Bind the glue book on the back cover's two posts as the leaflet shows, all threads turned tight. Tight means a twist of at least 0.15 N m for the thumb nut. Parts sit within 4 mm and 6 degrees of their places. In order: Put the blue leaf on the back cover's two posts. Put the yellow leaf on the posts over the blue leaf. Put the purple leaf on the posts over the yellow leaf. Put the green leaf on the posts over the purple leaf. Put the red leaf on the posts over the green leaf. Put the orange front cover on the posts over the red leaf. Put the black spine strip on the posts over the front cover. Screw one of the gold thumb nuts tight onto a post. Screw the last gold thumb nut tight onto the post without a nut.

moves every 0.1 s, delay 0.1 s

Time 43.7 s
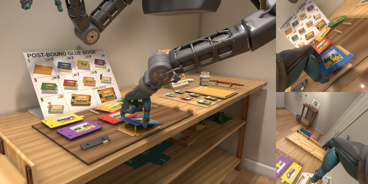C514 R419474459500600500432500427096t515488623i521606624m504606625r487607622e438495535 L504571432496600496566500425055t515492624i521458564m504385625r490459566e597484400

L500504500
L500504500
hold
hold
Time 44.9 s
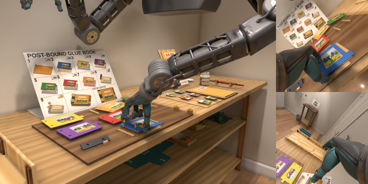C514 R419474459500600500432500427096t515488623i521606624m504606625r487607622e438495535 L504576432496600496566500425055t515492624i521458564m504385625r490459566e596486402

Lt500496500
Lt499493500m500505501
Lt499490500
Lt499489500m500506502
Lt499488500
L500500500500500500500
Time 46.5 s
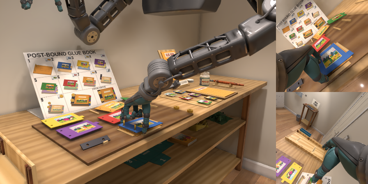C514 R419474459500600500432500427096t515488623i521606624m504606625r487607622e438495535 L504576432496600495566499425060t512493625i521458564m504378623r490459566e596486402

Lt501504500m500500499
Lt502500500m500500499
Lt502497500
Lm500500499
Lt501499500
Lt501500500
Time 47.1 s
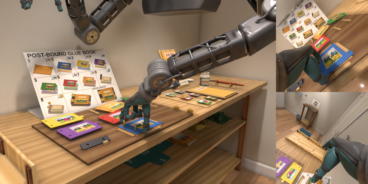C514 R419474459500600500432500427096t515488623i521606624m504606625r487607622e438495535 L504576432496600496566499425063t513496624i521458564m504377622r490459566e596486402

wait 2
L500487500
L496473501499500501500
L476468506496500503500
L456475513493501506500
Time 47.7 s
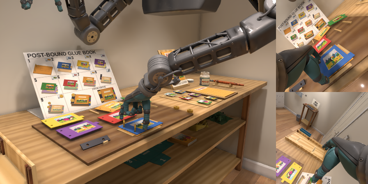C514 R419474459500600500432500427096t515488623i521606624m504606625r487607622e438495535 L503571432495600495566499425063t514496624i521458564m504377621r490459566e597484401

L439483520490502510500
L437490520488502512500
L436496519486502514500
L435500520486502515500
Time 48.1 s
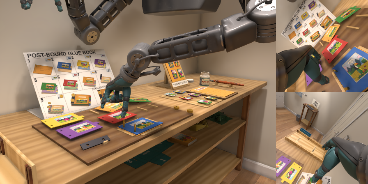C514 R419474459500600500432500427096t515488623i521606624m504606625r487607622e438495535 L482564438484597483565497424063t514496624i521458564m504377621r490459566e584488403

L435504521486501515500
L436507520486501514500
L438511519487501513500
L443515517489502511500
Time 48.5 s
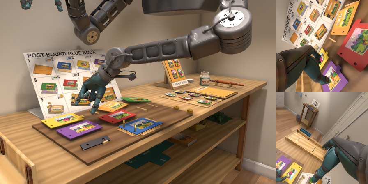C514 R419474459500600500432500427096t515488623i521606624m504606625r487607622e438495535 L452565445464586463563494423063t514496624i521458564m504377621r490459566e561498417

L459519513493501508500
L476519507496501505500
L491514502498500502500
hold
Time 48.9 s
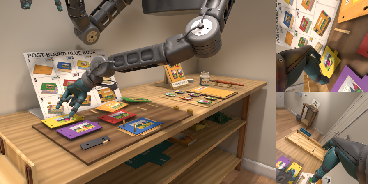C514 R419474459500600500432500427096t515488623i521606624m504606625r487607622e438495535 L437571449456579457563493423063t514496624i521458564m504377621r490459566e552500426

hold
hold
hold
hold
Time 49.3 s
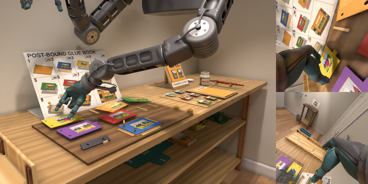C514 R419474459500600500432500427096t515488623i521606624m504606625r487607622e438495535 L436572449455578456563492423063t514496624i521458564m504377621r490459566e551500427

L500508500
L500515499
L500518500
L500514500
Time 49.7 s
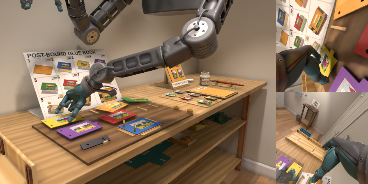C514 R419474459500600500432500427096t515488623i521606624m504606625r487607622e439495535 L436577449455578456563492423063t514496624i521458564m504377621r490459566e550501429

L500508500
hold
hold
hold
Lt501493500m500507503
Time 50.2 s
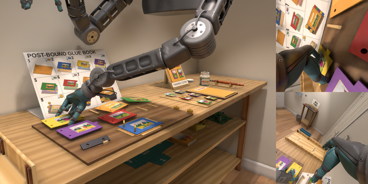C514 R419474459500600500432500427096t515488623i521606624m504606625r487607622e439495535 L436579449455578456563492423063t514496624i521458564m504377621r490459566e549501430

hold
Lt501495500m500507502
L500500500m501507502
Lt500498500m501507502
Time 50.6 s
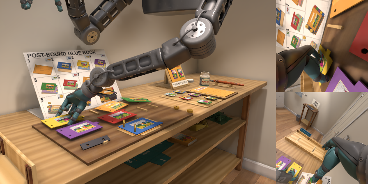C514 R419474459500600500432500427096t515488623i521606624m504606625r487607622e438495535 L436579449455578456563493423055t515491624i521458564m504383624r490459566e549501430

Lt500496500m501507502
Lt501494500m501507502
Lt501492500
Lt501491500
Lt501490500
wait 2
L502490500
L507479499
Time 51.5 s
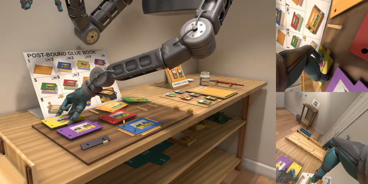C514 R419474459500600500432500427096t515488623i521606624m504606625r487607622e439495535 L436579449455578456563492423054t516489625i521458564m504383624r490459566e550501429

L523474496
L540478493
L555485492
L559489491500499500500
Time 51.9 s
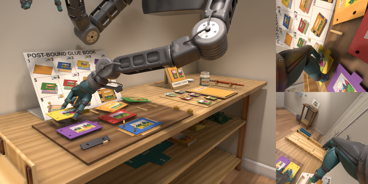C514 R419474459500600500432500427096t515488623i521606624m504606625r487607622e439495535 L447570447455578456563492422053t516489625i521458564m504383624r490459566e565502421

L560493491
L560495491
L560497490
L560499490500499500500
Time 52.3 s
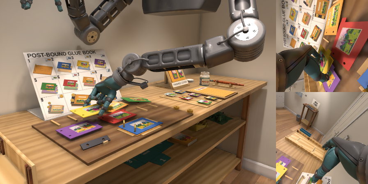C514 R419474459500600500432500427096t515488623i521606624m504606625r487607622e439495535 L469567445456578456563493423053t516489625i521458564m504383624r490459566e583502417

L561501491
L560502492
L557504491
L551506492500499501500
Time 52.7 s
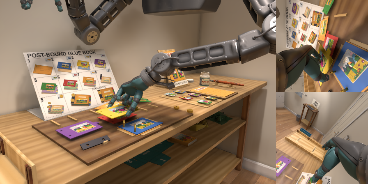C514 R419474459500600500432500427096t515488623i521606624m504606625r487607622e439495535 L493566442456578456564493423053t516489625i521458564m504383624r490459566e606495414

L539508494
L526508496
L511505497
hold
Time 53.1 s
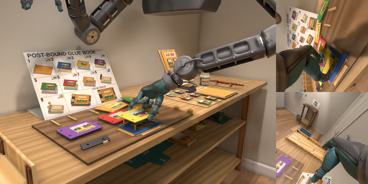C514 R419474459500600500432500427096t515488623i521606624m504606625r487607622e439495535 L510568440456578456564493424053t516489625i521458564m504383624r490459566e620489415

L500500500
hold
hold
L499503500499500499500
L499506500499500498500
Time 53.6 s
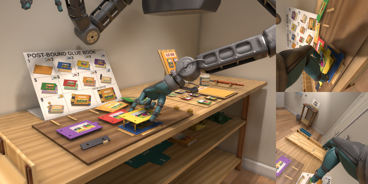C514 R419474459500600500432500427096t515488623i521606624m504606625r487607622e439495535 L511569440456578456564493424053t516489625i521458564m504383624r490459566e621489416

L499507501
L500505500
L501504500
L500504500
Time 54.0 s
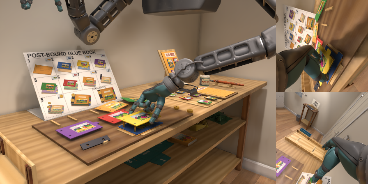C514 R419474459500600500432500427096t515488623i521606624m504606625r487607622e438495535 L511571440457578455564491424053t516489625i521458564m504383624r490459566e620490416

L500505500
L500505500
L500503500
hold
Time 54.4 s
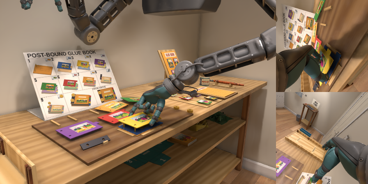C514 R419474459500600500432500427096t515488623i521606624m504606625r487607622e438495535 L511573440457578455564492424053t516489625i521458564m504383624r490459566e619491417

hold
hold
L500503500
L500506500
L500508500
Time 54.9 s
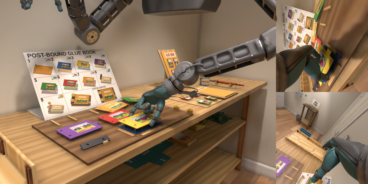C514 R419474459500600500432500427096t515488623i521606624m504606625r487607622e438495535 L511573440457578455564492424053t516489625i521458564m504383624r490459566e619491417

L500507500
L500506500
L500505500
hold
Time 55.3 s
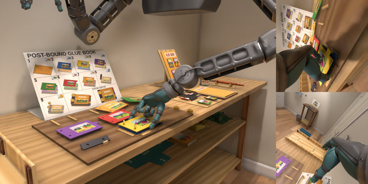C514 R419474459500600500432500427096t515488623i521606624m504606625r487607622e439495535 L511576440457578455564492424053t516489625i521458564m504383624r490459566e619492418

L500502500
Lt498501499
hold
Lt498501499
